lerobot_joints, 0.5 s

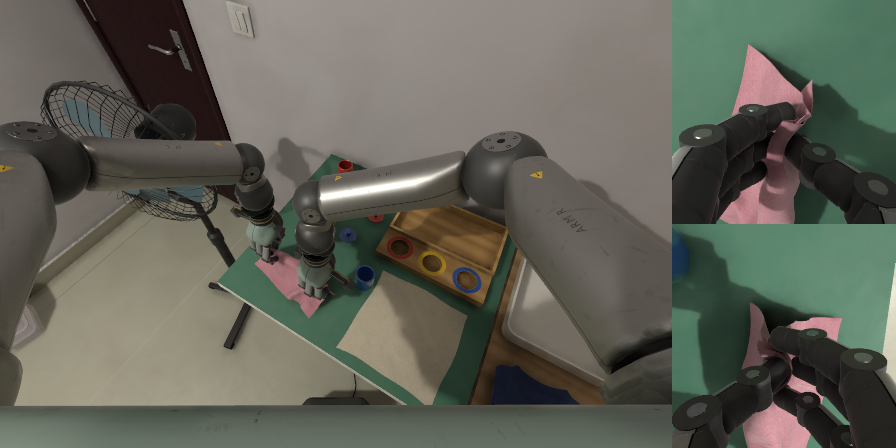R joints 78 2 -112 84 -65 -9 24, 444 43 87, 0 1 -100, -85 53 1, 1, tips 0 -7 145, 23 1 145, 0 12 148, -23 -3 146. L joints 83 25 -117 81 -59 -3 -64, 552 172 85, 1 0 -100, 86 -51 1, 1, tips 0 8 144, 23 -2 146, 0 -10 147, -23 -18 146. Torso joints 883. Base. Camera 130 2 799, 58 0 -82, 0 -100 0
{"right_j1.pos": 78.3, "right_j2.pos": 1.8, "right_j3.pos": -112.3, "right_j4.pos": 84.3, "right_j5.pos": -65.5, "right_j6.pos": -9.4, "right_j7.pos": 24.3, "right_grip.pos": 0, "right_thumb_x.pos": 0.0, "right_thumb_y.pos": -6.7, "right_thumb_z.pos": 145.1, "right_index_x.pos": 23.0, "right_index_y.pos": 0.6, "right_index_z.pos": 145.4, "right_middle_x.pos": 0.0, "right_middle_y.pos": 11.6, "right_middle_z.pos": 147.8, "right_ring_x.pos": -23.0, "right_ring_y.pos": -2.6, "right_ring_z.pos": 145.7, "left_j1.pos": 82.7, "left_j2.pos": 25.1, "left_j3.pos": -116.8, "left_j4.pos": 80.7, "left_j5.pos": -59.3, "left_j6.pos": -2.9, "left_j7.pos": -64.4, "left_grip.pos": 1, "left_thumb_x.pos": 0.0, "left_thumb_y.pos": 8.4, "left_thumb_z.pos": 143.7, "left_index_x.pos": 23.0, "left_index_y.pos": -1.9, "left_index_z.pos": 145.7, "left_middle_x.pos": 0.0, "left_middle_y.pos": -10.2, "left_middle_z.pos": 147.3, "left_ring_x.pos": -23.0, "left_ring_y.pos": -18.3, "left_ring_z.pos": 145.7, "t1.pos": 882.6, "forward.pos": 0.0, "left.pos": 0.0, "turn_left.pos": 0.0}

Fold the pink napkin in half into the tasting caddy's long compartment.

{"right_j1.pos": 88.6, "right_j2.pos": 7.7, "right_j3.pos": -108.1, "right_j4.pos": 96.9, "right_j5.pos": -71.4, "right_j6.pos": -3.6, "right_j7.pos": 30.5, "right_grip.pos": 0, "right_thumb_x.pos": 0.0, "right_thumb_y.pos": 2.5, "right_thumb_z.pos": 141.0, "right_index_x.pos": 23.0, "right_index_y.pos": -1.2, "right_index_z.pos": 144.5, "right_middle_x.pos": 0.0, "right_middle_y.pos": 2.7, "right_middle_z.pos": 145.1, "right_ring_x.pos": -23.0, "right_ring_y.pos": -4.5, "right_ring_z.pos": 144.8, "left_j1.pos": 90.9, "left_j2.pos": 25.3, "left_j3.pos": -111.9, "left_j4.pos": 87.7, "left_j5.pos": -68.5, "left_j6.pos": 0.8, "left_j7.pos": -58.4, "left_grip.pos": 0, "left_thumb_x.pos": 0.0, "left_thumb_y.pos": 1.9, "left_thumb_z.pos": 140.8, "left_index_x.pos": 23.0, "left_index_y.pos": 0.1, "left_index_z.pos": 144.3, "left_middle_x.pos": 0.0, "left_middle_y.pos": -3.8, "left_middle_z.pos": 144.2, "left_ring_x.pos": -23.0, "left_ring_y.pos": -18.1, "left_ring_z.pos": 145.7, "t1.pos": 883.2, "forward.pos": 0.0, "left.pos": 0.0, "turn_left.pos": 0.0}
